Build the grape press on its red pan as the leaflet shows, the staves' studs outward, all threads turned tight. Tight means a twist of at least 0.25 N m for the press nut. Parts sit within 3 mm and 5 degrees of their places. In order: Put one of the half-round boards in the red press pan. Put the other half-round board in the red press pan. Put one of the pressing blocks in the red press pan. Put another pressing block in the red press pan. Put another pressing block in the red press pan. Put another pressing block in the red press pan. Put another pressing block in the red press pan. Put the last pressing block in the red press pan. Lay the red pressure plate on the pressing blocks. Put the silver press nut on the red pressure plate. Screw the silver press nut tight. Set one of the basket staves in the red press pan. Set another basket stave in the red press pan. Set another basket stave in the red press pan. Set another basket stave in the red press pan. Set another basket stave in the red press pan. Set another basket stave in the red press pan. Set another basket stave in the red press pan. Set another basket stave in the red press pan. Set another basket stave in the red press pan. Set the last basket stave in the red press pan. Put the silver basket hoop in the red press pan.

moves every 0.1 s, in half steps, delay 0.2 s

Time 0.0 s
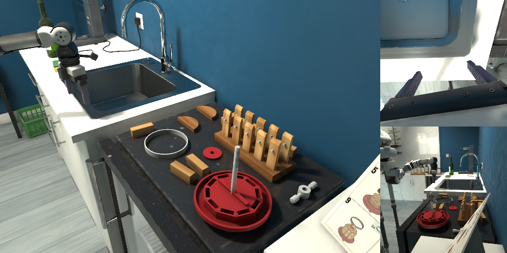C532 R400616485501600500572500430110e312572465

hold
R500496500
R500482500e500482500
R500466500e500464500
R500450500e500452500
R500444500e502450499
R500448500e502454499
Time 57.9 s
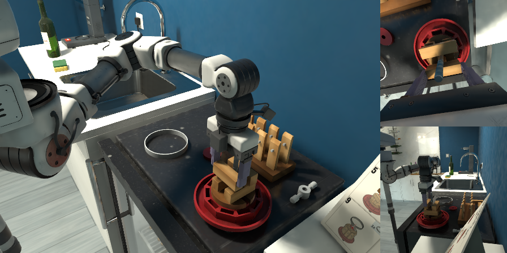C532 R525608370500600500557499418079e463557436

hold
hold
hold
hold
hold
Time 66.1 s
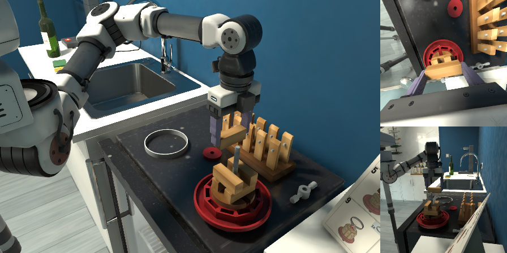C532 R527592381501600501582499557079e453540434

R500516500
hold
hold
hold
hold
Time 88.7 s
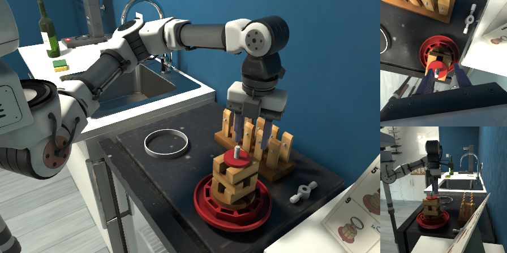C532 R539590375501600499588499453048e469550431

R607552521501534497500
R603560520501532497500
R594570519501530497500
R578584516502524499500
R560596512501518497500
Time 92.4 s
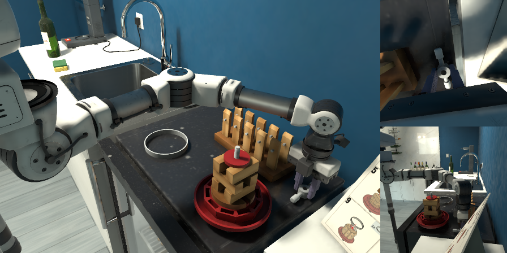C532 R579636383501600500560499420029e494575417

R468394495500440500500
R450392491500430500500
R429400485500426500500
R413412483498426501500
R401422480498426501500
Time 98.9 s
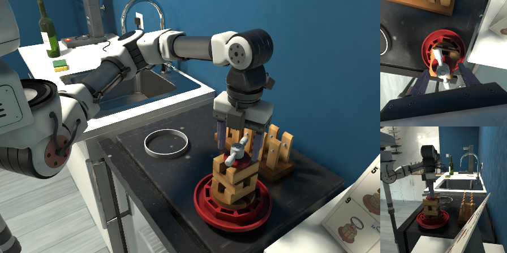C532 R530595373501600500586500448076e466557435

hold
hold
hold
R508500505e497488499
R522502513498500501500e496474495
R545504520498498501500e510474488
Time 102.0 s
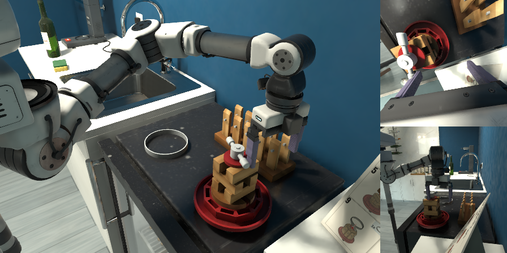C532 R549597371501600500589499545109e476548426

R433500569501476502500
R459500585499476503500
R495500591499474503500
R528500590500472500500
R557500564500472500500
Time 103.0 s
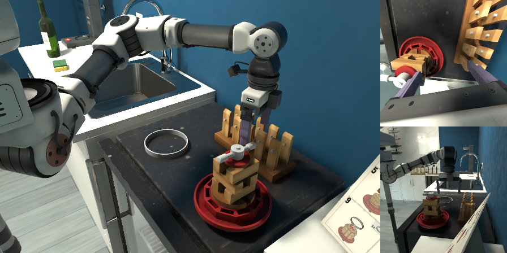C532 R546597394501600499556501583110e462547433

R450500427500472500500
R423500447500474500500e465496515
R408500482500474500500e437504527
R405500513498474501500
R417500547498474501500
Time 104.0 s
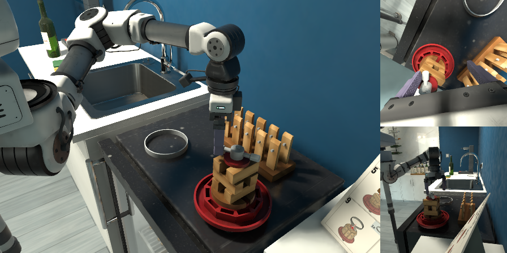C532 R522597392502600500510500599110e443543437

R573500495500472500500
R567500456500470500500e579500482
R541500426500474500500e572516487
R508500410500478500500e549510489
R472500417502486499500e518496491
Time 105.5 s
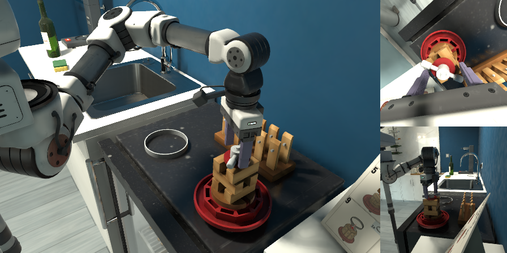C532 R530597374500600500476500597074e459542432

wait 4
R499500503
hold
hold
hold
R500500500500524500500
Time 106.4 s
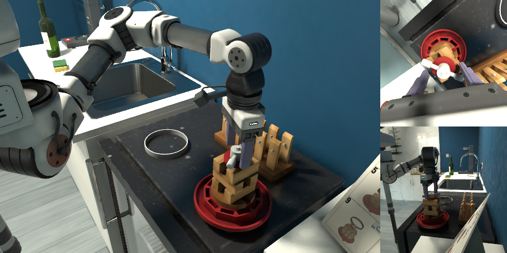C532 R530597374501600500476500597074e460542432

R500500500500550500500
R500500500500576500500
R499500498500590500500
R499500498500598500500
R500500500500600500500
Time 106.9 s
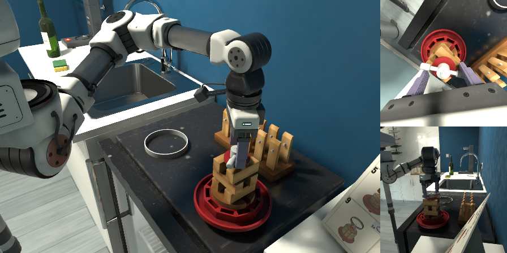C532 R530597374501600500506500600075e461545433

R500500500500600500500
R500500500500600500500
R500500500500600500500e501504502
R500500500500602500500
R500500500500602500500e501506502
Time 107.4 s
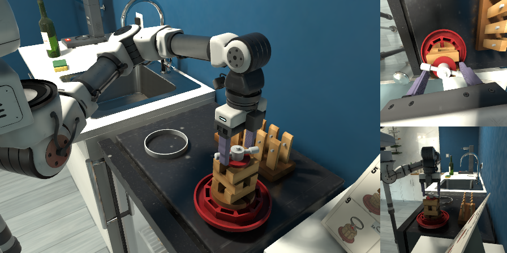C532 R530597374501600500575499566075e464554435

R500502500500600500500e499496498
R500500500500592500500
R499498498500582500500
R500500500500564500500e501496497
R500500500500546500500e494476496
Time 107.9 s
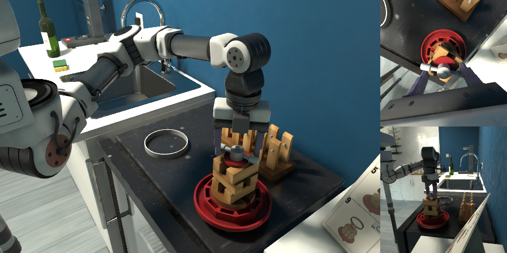C532 R530597374501600500597499477075e463554435

R500500500500536500500
R500500500500534500500
R500500500500536500500
R500500500500536500500
R500500500500536500500
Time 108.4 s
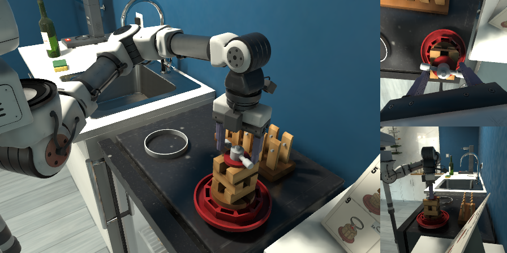C532 R530597374501600500578499438075e463553435

R500500500500536500500
R500500500500536500500e497492499
R500500500500534500500e492470495
R500500500500528500500
R500500500500496500500e503508501
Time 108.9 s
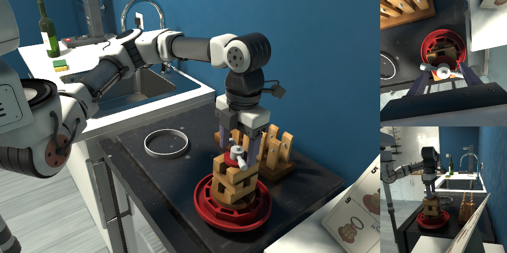C532 R530597374501600500556499417075e464555435

Re503514503
hold
hold
hold
R500488500
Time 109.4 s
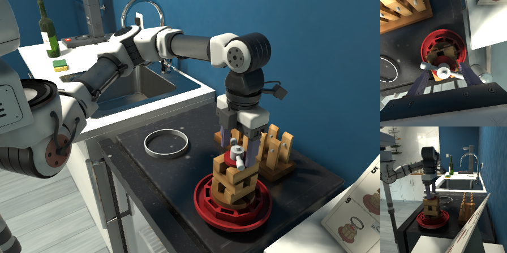C532 R530597374501600500553499415074e464554435

R500474500
R503462503
R510462509500500500465
R527476527
R545494543500498500500
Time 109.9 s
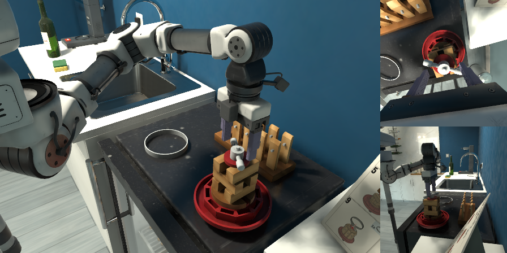C532 R530592374501600500553499415074e464552434

R560512559
R569522567500496500500
R573526571
R575528571502496499500
R572528570
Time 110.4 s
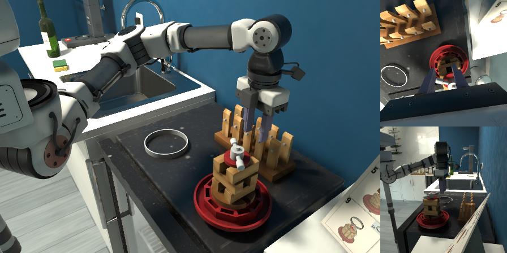C532 R542591385501600499554499416039e467553433

R566528565502498499500
R553532553
R536536536501498497500
R519534517
R506524506
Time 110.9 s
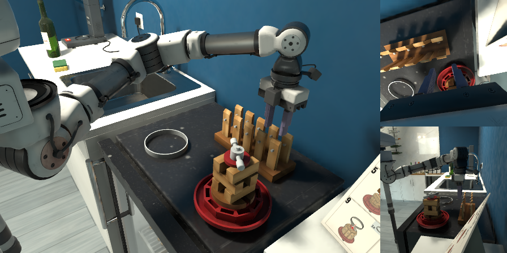C532 R559598402500600499556500417039e474557430

R500512500500500500500
R500504500
hold
hold
hold
hold
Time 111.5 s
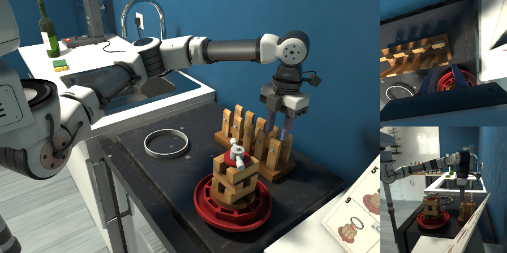C532 R561603404501600500556499417039e475560431

hold
R500512500
R500524500
R500538500
R500544500
R500538500
R500524500
R500510500
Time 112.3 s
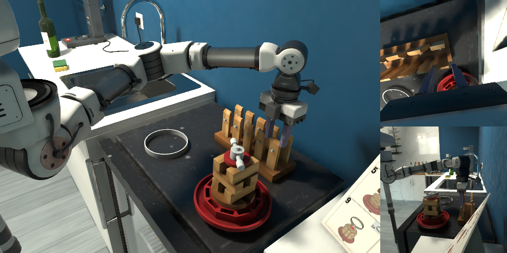C532 R561610404501600500556499417039e475563431

hold
hold
R500500500500498500479
hold
R500500500500500500500
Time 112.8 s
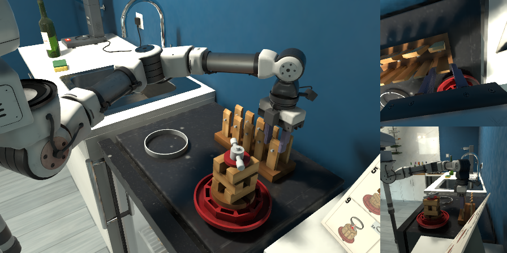C532 R561613404501600500556499417039e475565432

hold
hold
hold
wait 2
R500486500
R500470500
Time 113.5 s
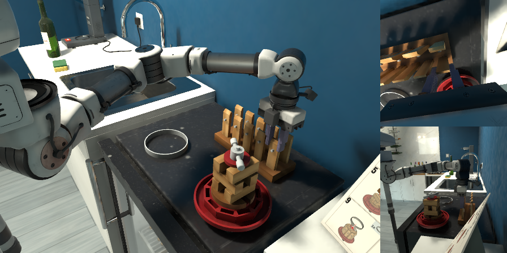C532 R561613404501600500557499418029e475565432

R496454499
R487450498
R460460500
R429474498
R404488499
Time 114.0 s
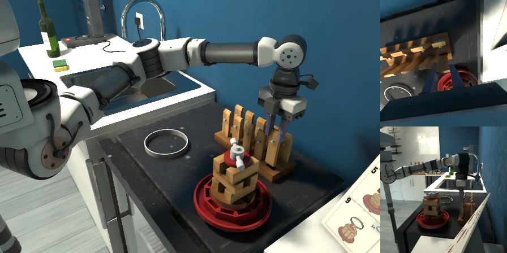C532 R560606404501600500557499418029e474561431

R392494497
R387498492
R386498486
R390498474
R395498462
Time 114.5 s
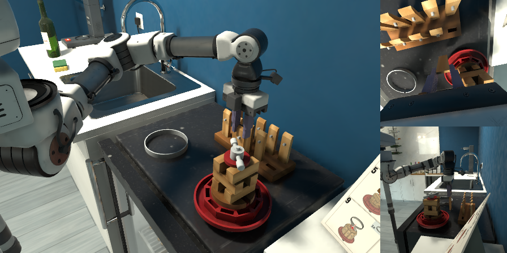C532 R534602403502600500557499418029e454559439

R403500444
R413500430
R431498415
R449498401
R479498395
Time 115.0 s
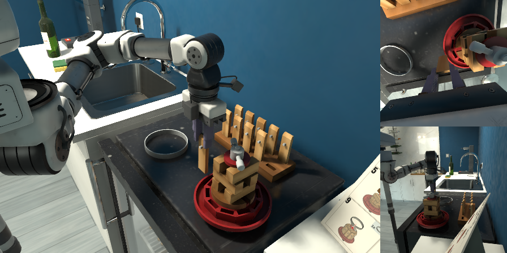C532 R509602390501600500557500418029e436559442

R504498394
R524498408
R534498430
R542500463
R544504493
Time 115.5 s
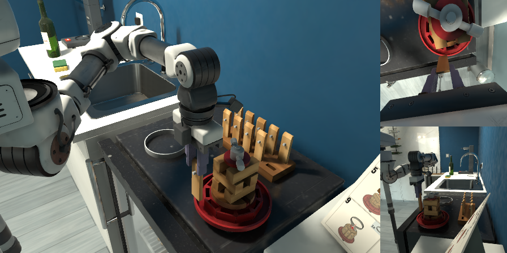C532 R507601367501600500557500418029e451552438

R537504508
R524504513
R512500509
hold
hold
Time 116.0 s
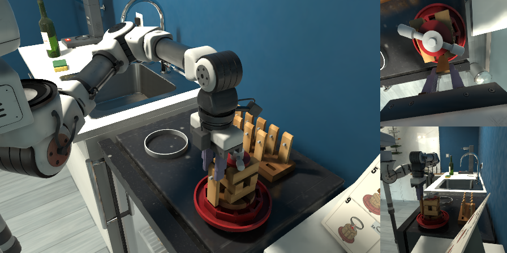C532 R516602364501600499557499418029e460552436

R500500500
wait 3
R500502500
R500506500500498500500
R500510500
R500510500
R500510500
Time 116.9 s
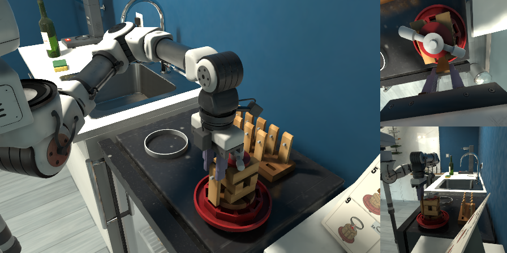C532 R517602364501600500557499418029e460552436

R500510500
R500512500
R500512500
R500510500
R500510500
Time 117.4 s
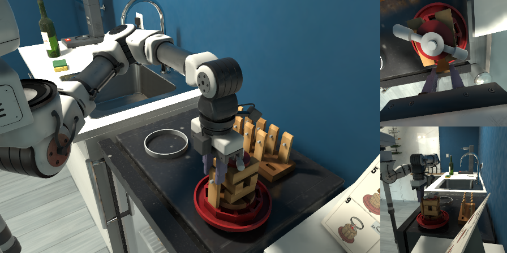C532 R517605364501600500557499418029e460553436

R500512500
R500512500
R500510500
R500508500
R500506500500500500510
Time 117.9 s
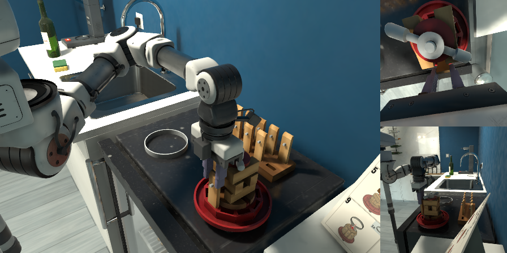C532 R517608365501600500557499418029e460554436

R500504500500500500508
hold
hold
R500500500
hold
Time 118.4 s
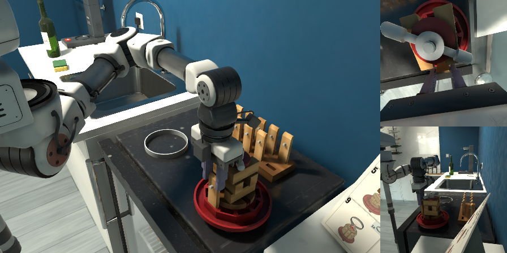C532 R517609365501600500557499418039e460555436

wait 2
R500486500
R500470500
R501444502
R505424507500500500503
R516412520
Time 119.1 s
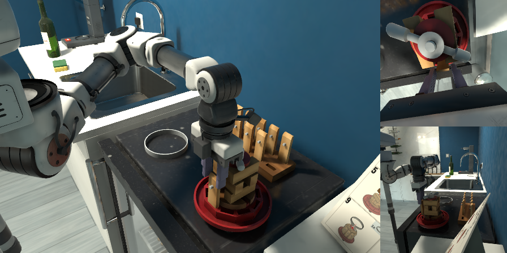C532 R517606364501600500557499418037e460554436

R528416537
R545440560
R558466577
R566492587
R566508589
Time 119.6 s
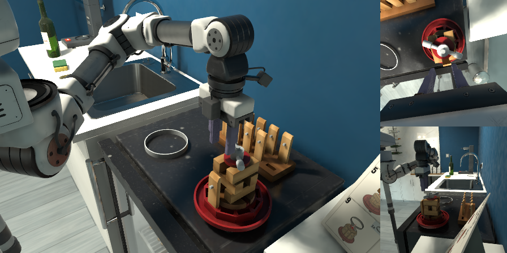C532 R522587371501600499557499418040e458547435

R567516591
R569518590
R569518590
R566520589502502499500
R562528584
